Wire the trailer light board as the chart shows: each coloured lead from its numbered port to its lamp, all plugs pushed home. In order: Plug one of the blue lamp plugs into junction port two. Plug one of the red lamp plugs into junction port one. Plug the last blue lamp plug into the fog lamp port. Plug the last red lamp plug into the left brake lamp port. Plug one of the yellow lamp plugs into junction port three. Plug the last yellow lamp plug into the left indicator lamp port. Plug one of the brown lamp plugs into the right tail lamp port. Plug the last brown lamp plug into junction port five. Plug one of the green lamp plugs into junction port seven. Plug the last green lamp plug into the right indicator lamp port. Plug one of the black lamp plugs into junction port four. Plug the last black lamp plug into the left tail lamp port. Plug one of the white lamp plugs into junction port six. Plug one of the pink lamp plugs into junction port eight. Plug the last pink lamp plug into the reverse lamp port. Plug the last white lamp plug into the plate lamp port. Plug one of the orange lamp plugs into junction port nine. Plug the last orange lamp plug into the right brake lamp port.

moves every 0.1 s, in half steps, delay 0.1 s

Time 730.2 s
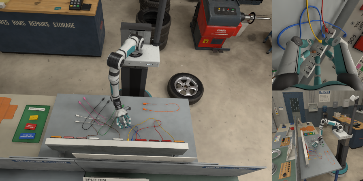C557 R495862401541553426469431434050t500467647i531490647m519527646r481527647l469490647e474728461

R532496531501460502500
R535496528503462500500
R536496527501462502500
R536496527501462502500
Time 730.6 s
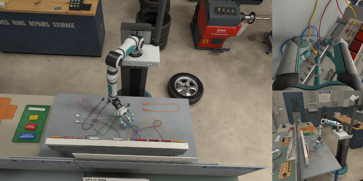C557 R503862408560555441490432427050t500467647i531490647m519527646r481527647l469490647e473727462

R536498527501462502500
R538498526501462502500
R539498524501462502500
R538498523501462502500
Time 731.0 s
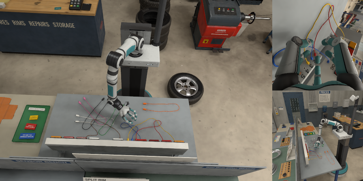C557 R512862414573556461513433427050t500467647i531490647m519527646r481527647l469490647e476728460

R538498523501462502500
R538498523501462502500
R539498524501464502500
R541500523500464503500
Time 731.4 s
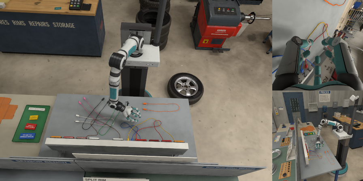C557 R520862419580557484534434433050t500467647i531490647m519527646r481527647l469490647e481728458

R539500522500462503500
R539500522500462503500
R538500520500462503500
R539500522501462502500
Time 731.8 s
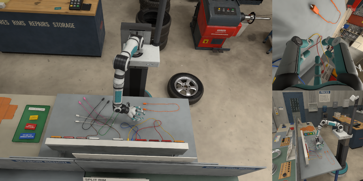C557 R529862425580559507553435446050t500467647i531490647m519527646r481527647l469490647e489730455

R539498522501464502500
R538500520498464501500
R537500521498462501500
R537500521500462503500
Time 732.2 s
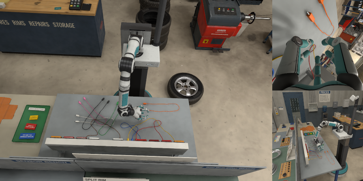C557 R538862429574560529567436464050t500467647i531490647m519527646r481527647l469490647e498732453

R538500520498464501500
R538500520498464501500
R537500521498462501500
R535502520498462501500
